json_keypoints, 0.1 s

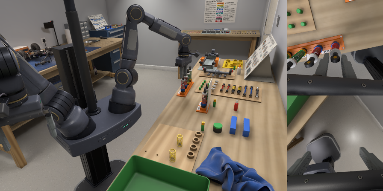R 310 -378 255, 0 1 -100, -39 -92 -1, 110. L 233 522 139, 0 1 -100, 0 -100 -1, 27. Base. Camera 854 -449 589, -64 62 -45, 72 69 -7
{"right": {"points": [309.3, -379.1, 374.8, 334.7, -318.3, 255.3, 284.4, -438.2, 254.3]}, "left": {"points": [233.0, 520.9, 259.3, 232.7, 498.3, 139.2, 232.9, 545.1, 139.5]}, "base": [0.0, 0.0, 0.000]}

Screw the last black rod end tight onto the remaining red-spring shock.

{"right": {"points": [309.3, -379.5, 374.8, 334.7, -318.6, 255.3, 284.4, -438.5, 254.2]}, "left": {"points": [232.6, 521.3, 258.9, 242.1, 500.8, 138.7, 222.0, 543.1, 139.0]}, "base": [-0.1, 0.1, 0.000]}
